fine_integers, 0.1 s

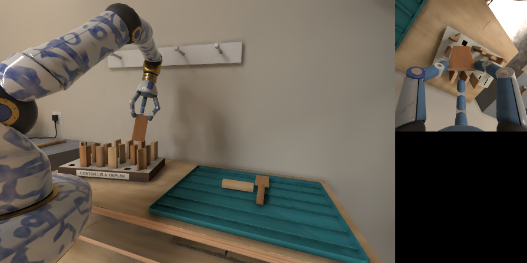R 552 53 248, -25 7 -97, -18 98 11, 48, tips 0 -34 147, 30 19 146, -23 13 145. Base. Camera -142 -452 314, 93 34 -15, 35 -94 3
55199,5334,24795,2847,-28794,-1328,4822,0,-3434,14655,2984,1930,14649,-2286,1331,14480,0,0,0

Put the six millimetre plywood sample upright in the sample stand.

55603,10580,25758,7219,-28792,-2226,3381,0,-2805,14480,2349,1181,14469,-2306,1332,14481,0,4,-1
